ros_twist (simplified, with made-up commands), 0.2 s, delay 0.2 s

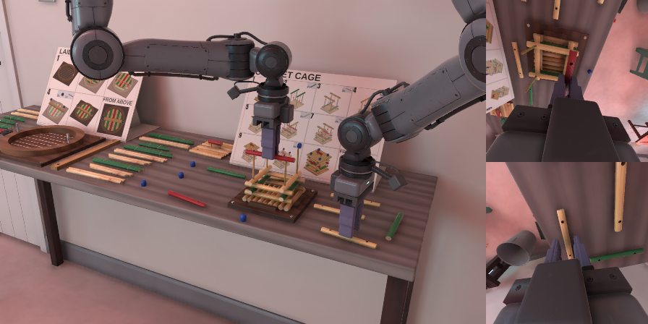R 193 -232 32, 0 0 -100, 99 -12 0, 28. L 247 -24 142, 0 0 -100, -100 -1 0, 12. Base. Camera -629 -400 501, 83 42 -38, 46 -89 1

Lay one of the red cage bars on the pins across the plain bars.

right_twist: {linear: {x: 0.000, y: 0.000, z: 0.000}, angular: {x: 0.00, y: 0.00, z: 0.00}}
right_gripper: {position: 0.028}
left_twist: {linear: {x: 0.000, y: 0.001, z: -0.130}, angular: {x: 0.00, y: 0.00, z: 0.00}}
left_gripper: {position: 0.000}
cmd_vel: {linear: {x: 0.000, y: 0.000}, angular: {z: 0.00}}
